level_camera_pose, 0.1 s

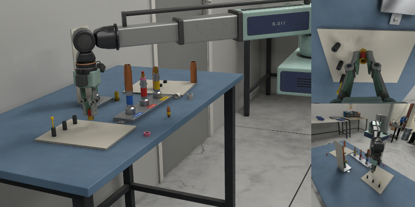R -233 486 1539, 0 100 0, 94 0 -34, 15. Camera 1388, -1 29 96, 100 5 0
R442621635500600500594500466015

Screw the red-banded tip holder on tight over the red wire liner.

R444612646500600500599500486008
